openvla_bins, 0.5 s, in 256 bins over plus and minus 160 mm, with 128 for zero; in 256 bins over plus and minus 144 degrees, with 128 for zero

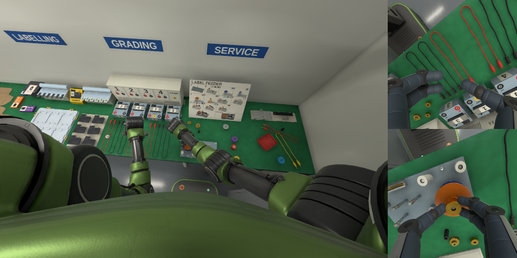R -38 98 975, 0 42 91, -94 -30 14, 18, tips 0 -18 145, 12 17 146, -12 18 146. L -338 23 918, 0 42 91, -70 -65 30, 28, tips 0 23 129, 12 -22 131, -12 -22 130. Base. Camera 1010, 0 -42 -91

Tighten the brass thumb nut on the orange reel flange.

127 129 128 128 151 177 7 128 128 128 128 128 128 128 128 128 128 128 128 128 128 128 56 128 128 128 128 128 128 128 128 128 128 128 128
